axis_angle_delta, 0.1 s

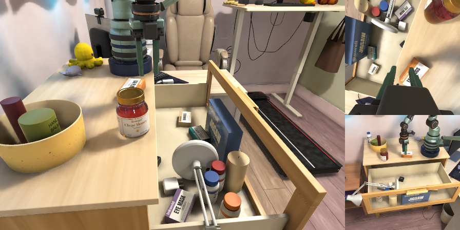R 262 78 363, -6 -2 -100, 27 -96 0, 31. Camera 819 94 561, -84 8 -53, 9 100 1

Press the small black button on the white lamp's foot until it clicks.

position: 1.1 1.9 -1.1; rotation: 0.10 -0.19 0.98 9.7
